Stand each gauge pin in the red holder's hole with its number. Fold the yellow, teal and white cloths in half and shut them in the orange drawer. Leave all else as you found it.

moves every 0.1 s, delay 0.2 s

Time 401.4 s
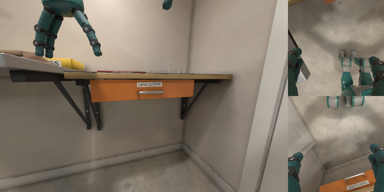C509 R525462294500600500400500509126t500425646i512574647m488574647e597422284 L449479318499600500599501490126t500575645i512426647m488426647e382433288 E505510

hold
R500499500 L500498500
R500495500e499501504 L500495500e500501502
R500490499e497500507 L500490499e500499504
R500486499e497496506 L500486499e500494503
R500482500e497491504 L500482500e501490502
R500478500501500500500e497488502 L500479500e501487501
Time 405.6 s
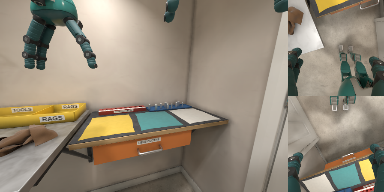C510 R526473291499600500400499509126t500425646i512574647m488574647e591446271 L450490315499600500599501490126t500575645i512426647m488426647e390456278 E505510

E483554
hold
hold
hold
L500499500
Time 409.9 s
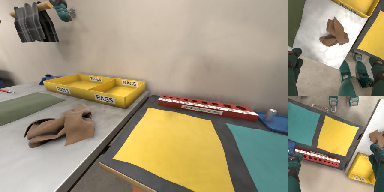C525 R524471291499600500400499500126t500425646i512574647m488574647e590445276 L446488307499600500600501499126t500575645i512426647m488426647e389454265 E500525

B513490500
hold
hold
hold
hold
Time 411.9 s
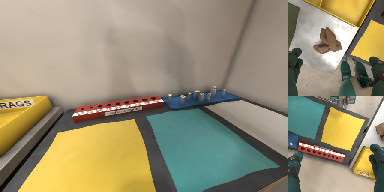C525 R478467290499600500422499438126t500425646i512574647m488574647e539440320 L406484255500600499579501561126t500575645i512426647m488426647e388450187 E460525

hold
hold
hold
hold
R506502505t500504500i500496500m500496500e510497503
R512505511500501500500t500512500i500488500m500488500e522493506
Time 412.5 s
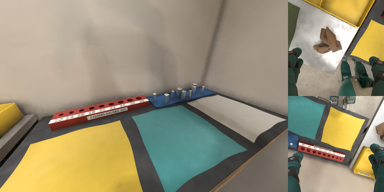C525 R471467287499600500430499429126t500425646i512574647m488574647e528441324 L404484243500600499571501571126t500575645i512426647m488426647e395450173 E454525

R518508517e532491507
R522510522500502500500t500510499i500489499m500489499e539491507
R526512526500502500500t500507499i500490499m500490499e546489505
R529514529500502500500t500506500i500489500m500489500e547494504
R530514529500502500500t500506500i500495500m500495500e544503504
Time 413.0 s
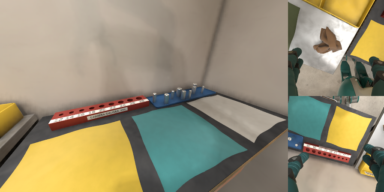C525 R480471295499600500428500430105t500438646i512560647m488560647e542437327 L405484243500600500571501571126t500575645i512426647m488426647e395450173 E454525

R530515529500502500500t500506500i500496500m500496500
R529515529500503499500t500499500i500496500m500496500
R529514530500503499500t500511501i500486500m500486500
R529513530500502500500t500503500i500499500m500499500
R530514529500502500500t500508500i500496500m500496500
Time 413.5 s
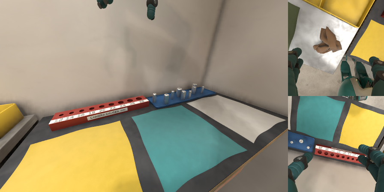C525 R495479310499600500425500433089t500445645i512551646m488551646e565439329 L404484243500600500571501571126t500575645i512426647m488426647e395450173 E454525

R530514529500502500500t500498499i500506500m500506500
R529514529500502499500
R529514529500502499500
R530515530500502500500t500499500
R530514530501503500500
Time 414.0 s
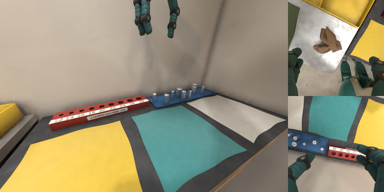C525 R513488328500600499423499437084t500449645i512549647m488549647e585444326 L404484243500600500571501571126t500575645i512426647m488426647e395450173 E454525

R530514529501503500500
R530514529500502500500
R530514529500502499500
R529514529501502500500
R529514529501502500500
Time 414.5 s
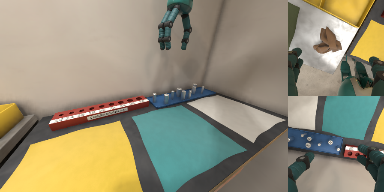C525 R530496344500600499420499440085t500448645i512550647m488550647e599446319 L404484243500600500571501571126t500575645i512426647m488426647e395450173 E454525

R530514529500503500500
R528514529
R525512525501502499500
R520509519501502499500
R514506513
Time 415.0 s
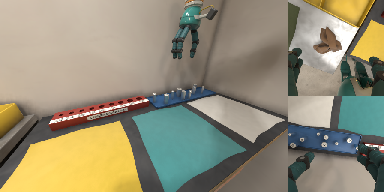C525 R546504360500600499418499443085t500448645i512550647m488550647e606446314 L404484243500600500571501571126t500575645i512426647m488426647e395450173 E454525

R508504509
R504502505
R501501501
hold
hold
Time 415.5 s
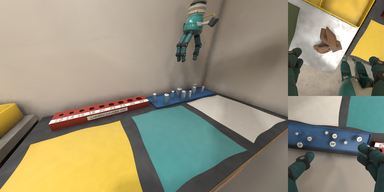C525 R552506365500600500417500445085t500448645i512550647m488550647e606446314 L404484243500600499571501571126t500575645i512426647m488426647e395450173 E454525

R503501501t500510500i500492500m500492500
R507503503t500513500i500488500m500488500
R511506506500499500500t500512500i500488500m500488500
R514507507i500488500m500488500
R517508508500498501500t500504500i500488500m500488500
R519509509t500511500i500488500m500488500
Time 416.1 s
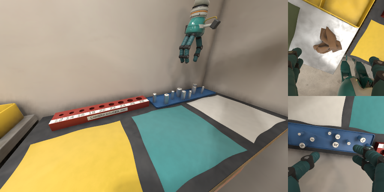C525 R555508367500600500417500444062t500460646i512539647m488539647e607446313 L404484243500600499571501571126t500575645i512426647m488426647e395450173 E454525

R520509509500498500500t500511500i500495500m500495500
R519509509t500503500
R519509509500498500500t500508498i500491498m500491498
R519510509500498500500t500503500i500497500m500497500
R519510509500498500500t500511497i500492498m500492498
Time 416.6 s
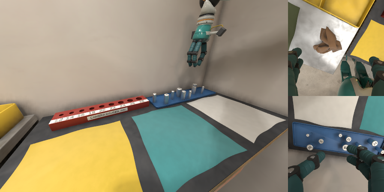C525 R566513372500600500419500441043t500469646i512529647m488529647e609446311 L404484243500600499571501571126t500575645i512426647m488426647e395450173 E454525

R520509509500498500500t500500501i500502501m500502501
R519510509500498500500
R518512509500498500500
R517513508501498500500
R516514508501498500500
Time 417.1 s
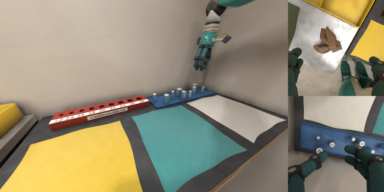C525 R576519377499600499422499438034t500474645i512525647m488525647e610446311 L404484243500600500571501571126t500575645i512426647m488426647e395450173 E454525

R514516507
R512519506500499499500
R510521505500499499500
R507521503500498500500
R506518502
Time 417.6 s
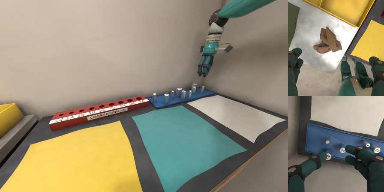C525 R584528381500600500423500436036t500473646i512526647m488526647e609448312 L404484243500600499571501571126t500575645i512426647m488426647e395450173 E454525

R504515502
R503511502
R502507501500499500500
hold
hold
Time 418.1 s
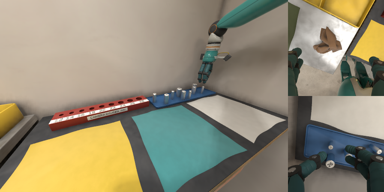C525 R587536382500600500424500434036t500473646i512526647m488526647e608451314 L404484243500600499571501571126t500575645i512426647m488426647e395450173 E454525

hold
R501501501500498500500t500505500i500495500m500495500
R502503502500495500500
R502506503500492500500t500501500i500499500m500499500
R503507503501490500500t500509497i500493498m500493498
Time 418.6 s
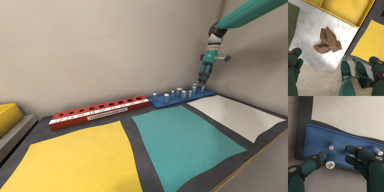C525 R587537382500600500427500432032t500475646i512524647m488524647e608451315 L404484243500600499571501571126t500575645i512426647m488426647e395450173 E454525

R504507504501488500500t500501500i500499500m500499500
R504508504500487500500t500509497i500493498m500493498
R503510504500489500500t500513496i500489497m500489497
R502510503500491500500t500498501i500501501m500501501
R501510501
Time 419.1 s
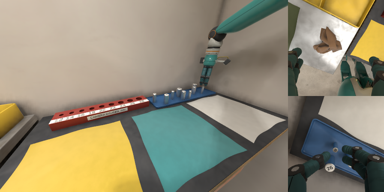C525 R589541384500600500442500418019t500482644i512518646m488518646e607453316 L404484243500600499571501571126t500575645i512426647m488426647e395450173 E454525

R501511500e496501503
R500510500
R499508501i500501500m500501500
R501505500 L500499500
R501503500
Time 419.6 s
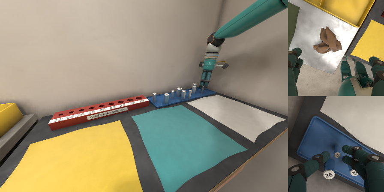C525 R590546384500600500447500415024t500479645i512520647m488520647e604455318 L404484243500600499571501571126t500575645i512426647m488426647e395450174 E454525

R500502500
hold
hold
hold
Rt500505500i500494500m500494500
hold
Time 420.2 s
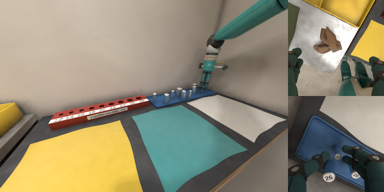C525 R590548385500600500447500415024t500479645i512520647m488520647e604456319 L404484243500600499571501571126t500575645i512426647m488426647e395450173 E454525

Rt500505500
Rt500505500i500494500m500494500
Rt500505500i500494500m500494500
Rt500505500i500494500m500494500
Rt500505500i500494500m500494500
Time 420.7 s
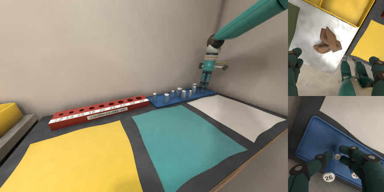C525 R590548385500600500447500415011t500485645i512513647m488513647e604456319 L404484243500600499571501571126t500575645i512426647m488426647e395450173 E454525

Rt500505500i500494500m500494500
Rt500502499i500498499m500498499
Rt500506497i500495497m500495497
Rt500511494i500491495m500492495
Rt500512494i500490495m500491495
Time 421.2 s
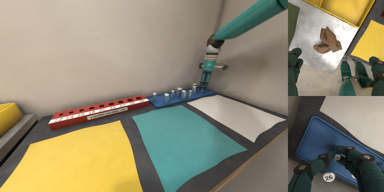C525 R590548385500600500447500415002t500489646i512508647m488508647e604456319 L404484243500600499571501571126t500575645i512426647m488426647e395450173 E454525

Rt500512494m500491496
Ri500490496
Rm500495498
hold
Rt500506498i500493497m500499500
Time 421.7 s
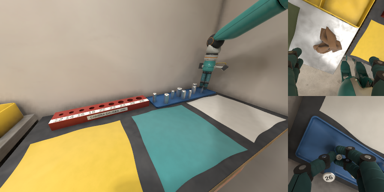C525 R590548385500600500447500415000t500493644i512508646m488502644e604456319 L404484243500600499571501571126t500575645i512426647m488426647e395450173 E454525

hold
Ri500495498m500498500
R500497500t500506498m500497499
R500493500i500494498
R500487500500502500500t500507497i500493497m500496498
